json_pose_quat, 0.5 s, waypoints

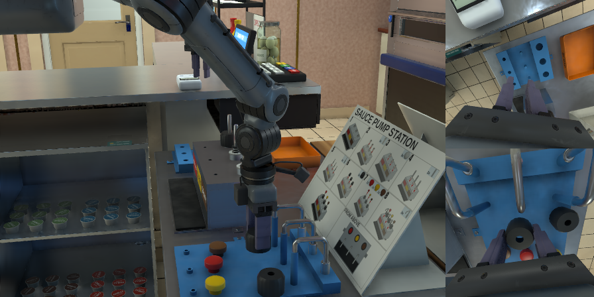R 433 -353 65, 0 0 -100, 7 -100 0, 51. L 416 384 275, 0 0 -100, 86 -51 0, 26. Base. Camera 217 -1286 561, 15 94 -31, 99 -16 -2
{"right": {"position": [0.433, -0.353, 0.065], "rotation": [0.001, -0.999, -0.033, -0.002], "gripper": 0.051}, "left": {"position": [0.416, 0.384, 0.275], "rotation": [0.001, -0.868, -0.497, 0.000], "gripper": 0.026}, "base": [0.000, 0.000, 0.000]}

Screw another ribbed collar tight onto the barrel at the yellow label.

{"right": {"position": [0.443, -0.271, 0.172], "rotation": [0.002, -0.949, -0.316, 0.001], "gripper": 0.047}}
